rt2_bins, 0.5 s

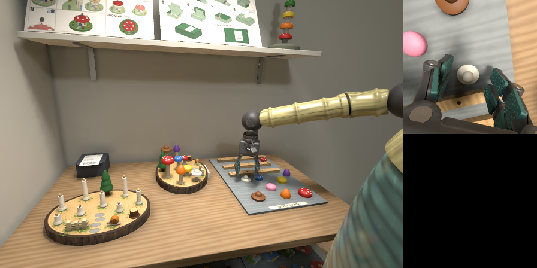R 766 -310 60, 0 1 -100, 67 74 0, 64. Base. Camera 99 239 480, 86 -42 -29, -42 -90 4

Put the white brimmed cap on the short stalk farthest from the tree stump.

0 128 128 106 127 129 129 110 128 128 128
